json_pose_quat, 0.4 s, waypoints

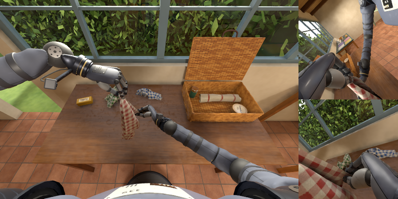R 484 69 215, 9 92 -39, 100 -8 6, 0, tips 15 39 125, 21 51 126, 3 48 126, -12 47 121, -28 49 110. L 405 107 469, -3 -33 -94, 8 94 -33, 0, tips 13 -40 125, 20 -50 125, 4 -49 126, -13 -47 122, -28 -49 109. Base. Head 0 52. Camera 125 0 803, 62 0 -79, 0 -100 0
{"right": {"position": [0.484, 0.069, 0.215], "rotation": [0.359, -0.600, -0.577, -0.422], "gripper": 0.000, "thumb": [0.015, 0.039, 0.125], "index": [0.021, 0.051, 0.126], "middle": [0.003, 0.048, 0.126], "ring": [-0.012, 0.047, 0.121], "little": [-0.028, 0.049, 0.110]}, "left": {"position": [0.405, 0.107, 0.469], "rotation": [0.008, -0.044, -0.985, 0.166], "gripper": 0.000, "thumb": [0.013, -0.040, 0.125], "index": [0.020, -0.050, 0.125], "middle": [0.004, -0.049, 0.126], "ring": [-0.013, -0.047, 0.122], "little": [-0.028, -0.049, 0.109]}, "base": [0.000, 0.000, 0.000], "head": [0.001, 0.907]}

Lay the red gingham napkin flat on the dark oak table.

{"right": {"position": [0.504, 0.062, 0.225], "rotation": [0.341, -0.568, -0.633, -0.399], "thumb": [0.017, 0.058, 0.117], "index": [0.020, 0.039, 0.121], "middle": [0.004, 0.042, 0.123]}, "left": {"position": [0.401, 0.099, 0.468], "rotation": [0.005, -0.042, -0.987, 0.152], "thumb": [0.017, -0.060, 0.117], "index": [0.019, -0.039, 0.121], "middle": [0.005, -0.042, 0.123], "little": [-0.028, -0.050, 0.109]}}
